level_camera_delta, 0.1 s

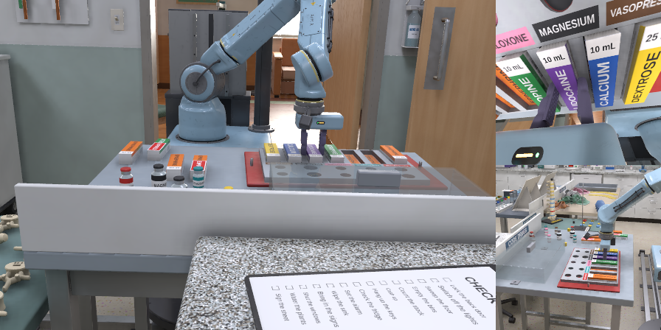R 145 294 1071, 0 100 0, -100 0 -3, 29. Base. Camera 1189, 1 30 95, 100 -3 0

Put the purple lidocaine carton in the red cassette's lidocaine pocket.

R500500500500500500510 B500500500
